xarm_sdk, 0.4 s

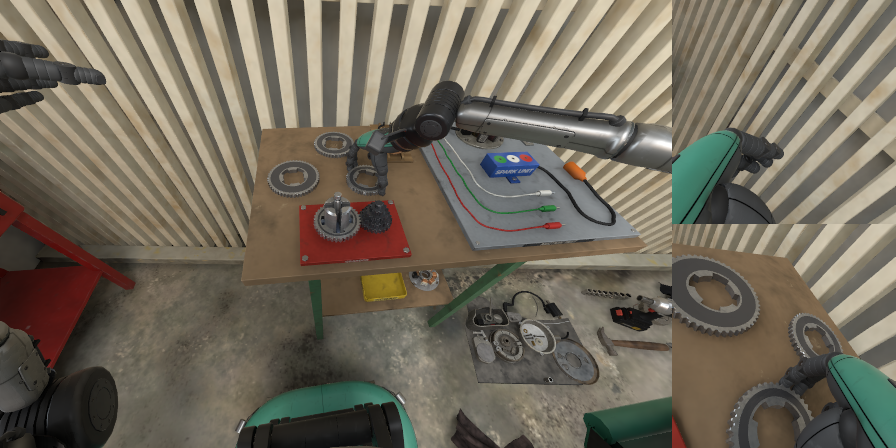R 578 -148 834, 0 0 -100, 88 47 0, 86, tips 14 -5 124, 24 96 125, 6 97 125, -10 40 62, -21 40 56. L 535 260 1079, 75 -57 -34, -60 -80 2, 96, tips 15 12 123, 21 -106 124, 4 -106 125, -13 -107 122, -28 -104 102. Base. Camera 180 -12 1199, 59 -11 -80, -14 -99 3
right.set_servo_cartesian([578.2, -147.7, 834.2, 179.7, 0.0, 118.3])
right.set_gripper_position(765)
right.move_thumb(14.4, -5.3, 124.4)
right.move_index(24.2, 95.6, 125.3)
right.move_middle(6.4, 96.7, 125.0)
right.move_ring(-10.1, 39.9, 62.3)
right.move_little(-21.1, 40.0, 55.9)
left.set_servo_cartesian([535.1, 259.9, 1078.6, 176.3, -70.1, -33.5])
left.set_gripper_position(850)
left.move_thumb(15.0, 12.0, 123.1)
left.move_index(21.1, -105.7, 124.2)
left.move_middle(4.0, -106.2, 125.3)
left.move_ring(-12.6, -106.9, 121.5)
left.move_little(-28.1, -104.4, 102.2)
base.move(0.0, 0.0, 0.0)

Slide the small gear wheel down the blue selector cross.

right.set_servo_cartesian([578.4, -147.8, 839.8, 179.7, -0.1, 118.3])
right.set_gripper_position(635)
right.move_thumb(14.9, 18.6, 126.4)
right.move_index(23.0, 82.9, 126.2)
right.move_middle(6.4, 86.2, 125.0)
right.move_ring(-10.0, 40.8, 57.2)
right.move_little(-21.4, 41.0, 52.2)
